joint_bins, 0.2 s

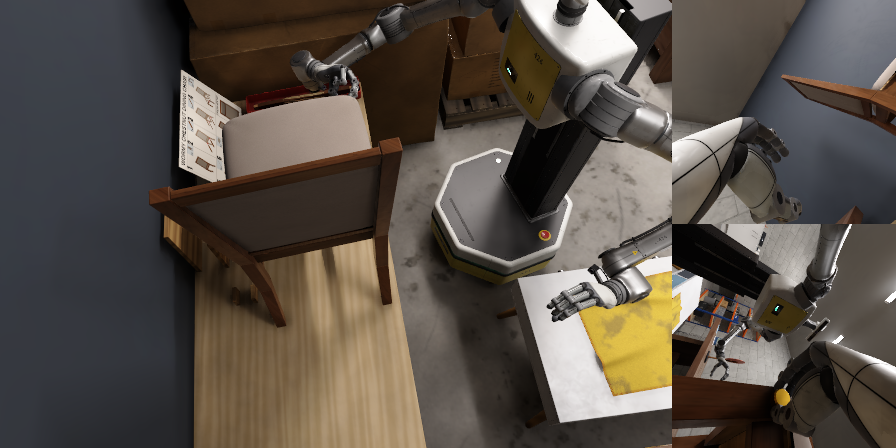R joints 34 43 -33 63 -22 105 17, 566 -216 397, 16 99 0, -87 14 47, 19, tips 16 32 134, 26 67 135, 7 68 135, -11 47 60. L joints -55 46 12 120 46 45 -8, 314 578 345, 96 12 -27, -28 12 -95, 59, tips 12 -13 134, 25 -89 135, 6 -89 135, -11 -89 131. Torso joints 684. Base. Camera 825 748 1598, -6 -44 -90, -93 34 -10

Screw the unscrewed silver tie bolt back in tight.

112 126 125 144 166 96 192 11 128 128 128 128 128 128 128 128 128 128 128 128 128 128 128 128 128 128 128 147 128 128 128 128 128 128 128 128 128 128 128 128 128 128 128 128
